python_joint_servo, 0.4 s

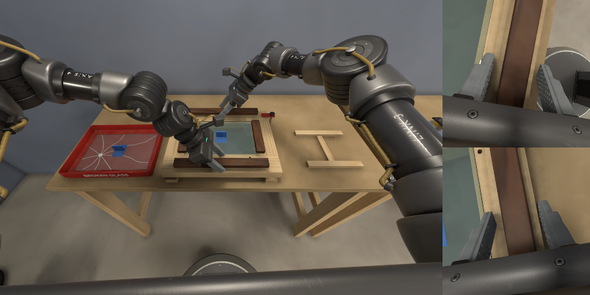R joints 99 7 -125 50 -29 47 -106, 706 -34 78, 2 59 -81, 100 -5 0, 52. L joints 102 21 -107 118 -40 2 -85, 438 -15 79, -2 -55 -83, -100 5 0, 52. Torso joints 688. Base. Head -2 50. Camera 127 -4 519, 64 -3 -77, -4 -100 0
right.servo_j([1.736, 0.122, -2.182, 0.877, -0.500, 0.821, -1.851])
right.gripper.move(0.052)
left.servo_j([1.778, 0.368, -1.863, 2.051, -0.705, 0.033, -1.491])
left.gripper.move(0.052)
torso.move(0.688)
base.move(0.000, 0.000, 0.000)
head.move(-0.043, 0.874)

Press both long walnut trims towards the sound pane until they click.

right.servo_j([1.739, 0.127, -2.179, 0.890, -0.499, 0.807, -1.852])
right.gripper.move(0.000)
left.servo_j([1.778, 0.369, -1.863, 2.052, -0.706, 0.034, -1.491])
left.gripper.move(0.009)
head.move(-0.042, 0.874)
